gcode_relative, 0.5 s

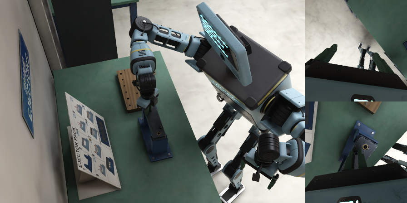R 460 -204 164, -1 0 -100, -95 -31 1, 12. L 387 372 278, -1 0 -100, 17 -99 0, 110. Base. Camera 1078 646 1510, -38 -51 -77, -79 62 -1

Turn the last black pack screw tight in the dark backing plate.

T1 G91 G1 X0.3 Y0.4 Z-0.2 A0.0 B-0.5 C-24.5 S26.8
